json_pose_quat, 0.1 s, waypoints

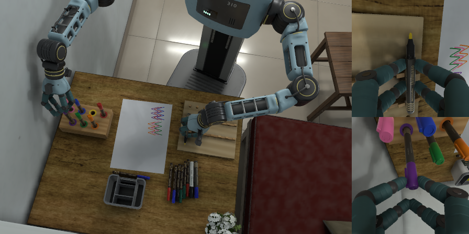R 719 -346 192, 55 20 -81, -21 97 10, 10, tips 18 -11 128, 19 15 131, -19 3 127, -19 -6 127. L 524 70 30, 11 -36 -93, 27 -89 37, 7, tips 19 11 129, 19 -11 131, -19 -11 130, -19 12 130. Base. Camera 957 171 1235, -36 -13 -93, -44 90 4
{"right": {"position": [0.719, -0.346, 0.192], "rotation": [0.295, -0.084, 0.948, 0.079], "gripper": 0.010, "thumb": [0.018, -0.011, 0.128], "index": [0.019, 0.015, 0.131], "middle": [-0.019, 0.003, 0.127], "ring": [-0.019, -0.006, 0.127]}, "left": {"position": [0.524, 0.070, 0.030], "rotation": [0.188, 0.971, 0.145, 0.029], "gripper": 0.007, "thumb": [0.019, 0.011, 0.129], "index": [0.019, -0.011, 0.131], "middle": [-0.019, -0.011, 0.130], "ring": [-0.019, 0.012, 0.130]}, "base": [0.000, 0.000, 0.000]}

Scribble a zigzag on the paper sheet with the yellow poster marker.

{"right": {"position": [0.719, -0.346, 0.182], "rotation": [0.298, -0.082, 0.948, 0.080], "gripper": 0.000, "thumb": [0.019, 0.025, 0.100], "index": [0.020, -0.037, 0.075], "middle": [-0.019, -0.038, 0.081], "ring": [-0.019, 0.036, 0.081]}, "left": {"position": [0.524, 0.070, 0.045], "rotation": [0.189, 0.971, 0.145, 0.030], "gripper": 0.000, "thumb": [0.019, -0.025, 0.100], "index": [0.019, 0.038, 0.075], "middle": [-0.019, 0.038, 0.075], "ring": [-0.019, -0.037, 0.076]}}
